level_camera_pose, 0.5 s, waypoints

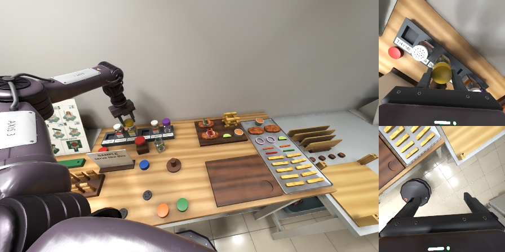R 581 351 32, 0 100 0, 94 0 -34, 110. L -346 489 528, 0 100 0, 73 0 68, 46. Base. Head 20 44. Camera 620, 0 70 71, 100 0 0
R645588258500600500594500466110 L413622382500600500573500568046 B500500500 E500500

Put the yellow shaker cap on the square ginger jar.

L413628382500600500576500565043
